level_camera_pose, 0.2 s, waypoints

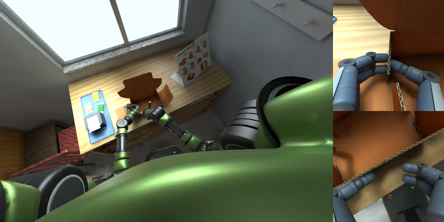R -123 822 355, 1 91 42, 100 0 -2, 47, tips 0 -33 129, 12 32 131, -12 32 131. L -292 828 433, -27 42 87, 96 4 28, 0, tips 0 8 129, 12 -7 131, -12 -7 129. Base. Camera 1646, 0 91 41, 100 0 0
R469706339501591542600500498047t500500500i500500500m500500500 L427707358473542587596504528000t500500500i500500500m500500500 B500500500

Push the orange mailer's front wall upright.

R469706339501591542600500498049t500499501i500500501 L427708358473539588596504527000t500490494i500510493m500514490
